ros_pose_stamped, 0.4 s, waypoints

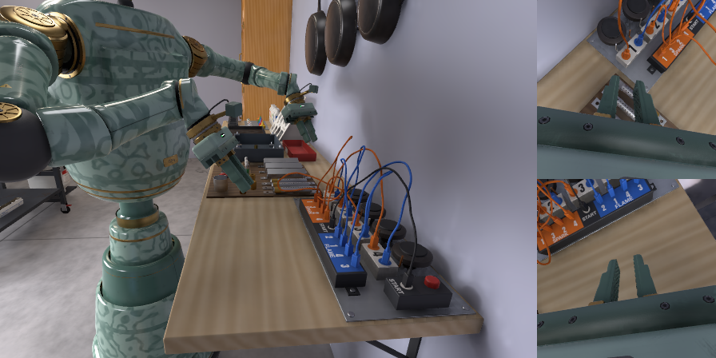R 436 -119 991, 60 13 -79, 21 -98 -1, 21. L 470 304 1009, 53 -33 -78, -54 -84 -1, 21. Base. Camera 688 -641 1214, -34 88 -34, 93 37 3
right_pose: {position: {x: 0.4365, y: -0.1185, z: 0.9913}, orientation: {x: -0.941, y: -0.100, z: -0.321, w: 0.038}}
right_gripper: {position: 0.0207}
left_pose: {position: {x: 0.4701, y: 0.3037, z: 1.0092}, orientation: {x: 0.905, y: -0.264, z: 0.321, w: 0.090}}
left_gripper: {position: 0.0207}
base: {forward: 0.0000, left: 0.0000, turn_left: 0.000}

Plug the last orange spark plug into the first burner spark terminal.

right_pose: {position: {x: 0.4366, y: -0.1186, z: 0.9912}, orientation: {x: -0.941, y: -0.100, z: -0.321, w: 0.037}}
right_gripper: {position: 0.0202}
left_pose: {position: {x: 0.4375, y: 0.3240, z: 1.0511}, orientation: {x: 0.904, y: -0.268, z: 0.320, w: 0.091}}
